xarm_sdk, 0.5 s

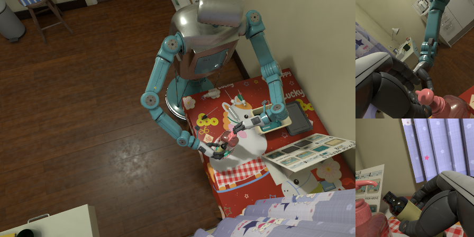R 650 -159 828, 17 88 -45, 95 -2 32, 30, tips 16 24 125, 21 68 126, 4 69 125. L 606 -50 928, -1 -34 -94, 4 94 -34, 41, tips 15 -19 125, 21 -75 125, 5 -74 125. Base. Camera 834 -537 2061, -34 17 -93, 39 92 3
right.set_servo_cartesian([649.6, -159.3, 827.6, 144.4, -56.8, 119.7])
right.set_gripper_position(262)
right.move_thumb(15.6, 23.8, 124.6)
right.move_index(20.6, 68.1, 125.7)
right.move_middle(4.2, 68.8, 124.9)
left.set_servo_cartesian([606.1, -49.9, 928.1, -160.3, 0.1, 177.7])
left.set_gripper_position(361)
left.move_thumb(15.2, -19.0, 124.5)
left.move_index(21.5, -75.3, 125.1)
left.move_middle(4.6, -74.3, 124.9)
base.move(0.0, 0.0, 0.0)

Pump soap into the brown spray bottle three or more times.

right.set_servo_cartesian([648.1, -153.3, 836.4, 144.4, -56.8, 119.7])
right.set_gripper_position(129)
right.move_thumb(17.0, 44.6, 118.7)
right.move_index(19.8, 52.1, 120.8)
right.move_middle(4.4, 63.1, 123.1)
left.set_servo_cartesian([609.8, -50.1, 911.3, -160.3, 0.1, 177.7])
left.move_thumb(15.2, -18.6, 124.5)
left.move_index(21.4, -75.3, 125.1)
left.move_middle(4.7, -74.0, 124.9)
base.move(-0.1, -0.1, 0.0)
